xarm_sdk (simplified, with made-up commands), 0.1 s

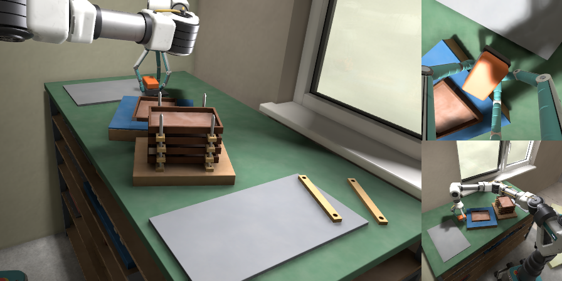R 549 -497 859, -7 4 -100, 34 -94 -7, 36, tips 0 -40 199, 5 16 194, -4 16 194. Base. Camera -738 -484 1290, 88 -17 -44, -15 -99 8
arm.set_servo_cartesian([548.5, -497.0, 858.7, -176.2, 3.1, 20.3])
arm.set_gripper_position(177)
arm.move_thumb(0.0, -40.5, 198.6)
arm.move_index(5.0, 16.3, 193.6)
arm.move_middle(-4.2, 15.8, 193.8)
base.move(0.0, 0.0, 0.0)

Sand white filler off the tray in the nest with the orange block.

arm.set_servo_cartesian([544.1, -497.3, 859.1, -176.3, 4.1, 22.1])
arm.set_gripper_position(105)
arm.move_thumb(0.0, -3.7, 189.1)
arm.move_index(-3.2, -10.7, 184.8)
arm.move_middle(1.0, -2.1, 189.7)
base.move(0.1, 0.1, 0.0)
